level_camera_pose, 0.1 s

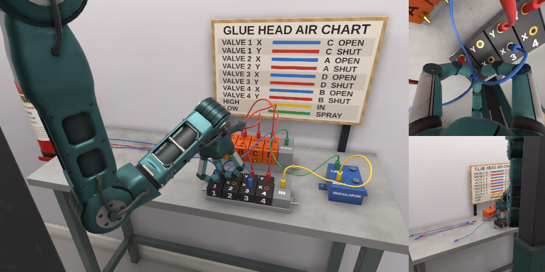R 23 472 618, 13 99 8, 12 7 -99, 20, tips 0 -18 136, 16 9 136, -16 10 136. Base. Camera 534, -3 48 87, 100 5 0
R506618405513599508512507401020t500500500i500500500m500500500 B500500500

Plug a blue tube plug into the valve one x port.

R504618405516598508523504403021t500499501
